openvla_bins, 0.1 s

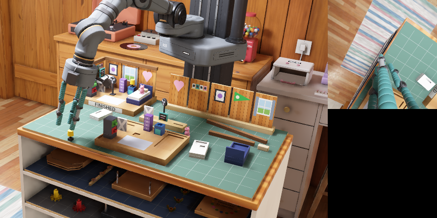R -306 42 1422, -29 91 30, -73 -41 54, 38. Base. Camera 681, 7 -92 -38

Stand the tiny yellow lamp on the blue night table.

127 134 131 128 128 128 76 128 128 128
